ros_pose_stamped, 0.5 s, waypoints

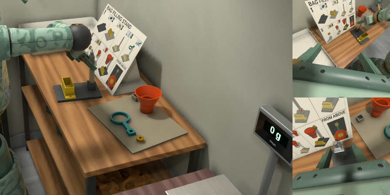R 495 74 133, 66 -2 -75, -2 -100 1, 55. L 309 448 308, 59 -50 -63, -67 -74 -4, 110. Camera 103 -1533 1003, 32 79 -52, 94 -33 8
right_pose: {position: {x: 0.4952, y: 0.0745, z: 0.1327}, orientation: {x: 0.937, y: -0.006, z: 0.350, w: 0.010}}
right_gripper: {position: 0.0555}
left_pose: {position: {x: 0.3086, y: 0.4478, z: 0.3083}, orientation: {x: 0.839, y: -0.335, z: 0.407, w: 0.136}}
left_gripper: {position: 0.1100}

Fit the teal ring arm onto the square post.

right_pose: {position: {x: 0.4468, y: 0.0658, z: 0.1490}, orientation: {x: 0.937, y: -0.029, z: 0.349, w: 0.017}}
